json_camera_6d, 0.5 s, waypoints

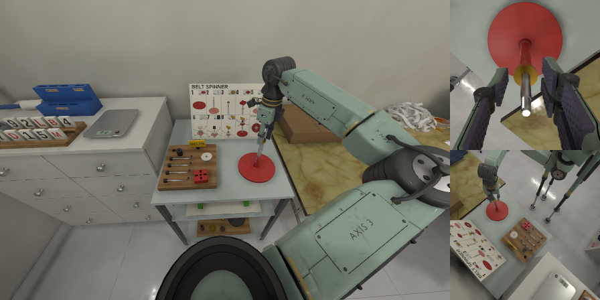R 153 -51 601, 0 70 71, 60 -57 56, 39. Base. Head -3 45. Camera 586, 0 -70 -71
{"arm": {"position": [0.153, -0.051, 0.601], "rotation": [-0.798, -0.427, 0.425, 0.602, -0.570, 0.559], "gripper": 0.039}, "base": [0.000, 0.000, 0.000], "head": [-0.050, 0.792]}

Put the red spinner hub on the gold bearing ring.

{"arm": {"position": [0.148, -0.101, 0.547], "rotation": [-0.809, -0.418, 0.414, 0.588, -0.577, 0.566], "gripper": 0.039}, "base": [0.000, 0.000, 0.000], "head": [-0.049, 0.792]}
